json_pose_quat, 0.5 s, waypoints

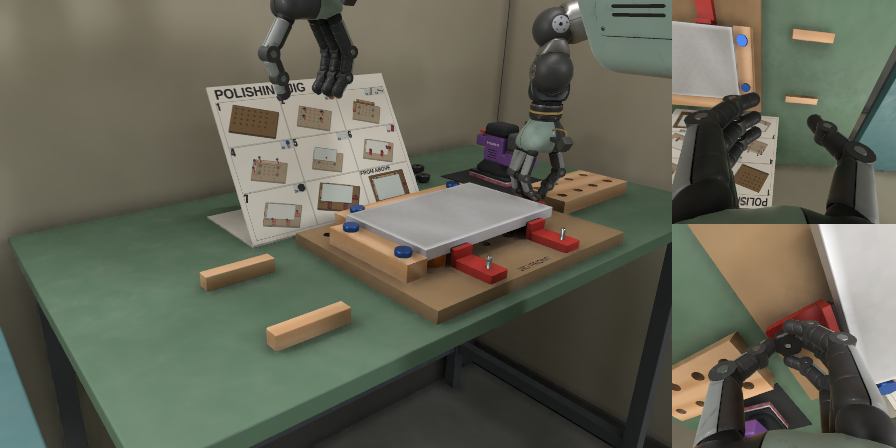R 455 -199 58, 0 0 -100, 24 97 0, 24, tips 0 -17 144, 23 8 143, 0 25 147, -23 5 142. L 381 333 304, 0 0 -100, -19 98 0, 54, tips 0 37 145, 23 -35 146, 0 -35 146, -23 -35 146. Base. Camera -336 654 405, 83 -43 -36, -45 -89 0
{"right": {"position": [0.455, -0.199, 0.058], "rotation": [0.002, 0.120, 0.993, 0.002], "gripper": 0.024, "thumb": [0.000, -0.017, 0.144], "index": [0.023, 0.008, 0.143], "middle": [0.000, 0.025, 0.147], "ring": [-0.023, 0.005, 0.142]}, "left": {"position": [0.381, 0.333, 0.304], "rotation": [0.001, -0.095, 0.995, -0.001], "gripper": 0.054, "thumb": [0.000, 0.037, 0.145], "index": [0.023, -0.035, 0.146], "middle": [0.000, -0.035, 0.146], "ring": [-0.023, -0.035, 0.146]}, "base": [0.000, 0.000, 0.000]}

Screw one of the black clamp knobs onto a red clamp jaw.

{"right": {"position": [0.454, -0.198, 0.060], "rotation": [0.005, 0.614, 0.789, 0.001], "gripper": 0.009, "thumb": [0.000, 0.000, 0.137], "index": [0.023, 0.008, 0.144], "middle": [0.000, -0.001, 0.138], "ring": [-0.023, 0.003, 0.141]}, "left": {"index": [0.023, -0.036, 0.146], "middle": [0.000, -0.034, 0.146]}, "base": [0.000, 0.000, 0.001]}
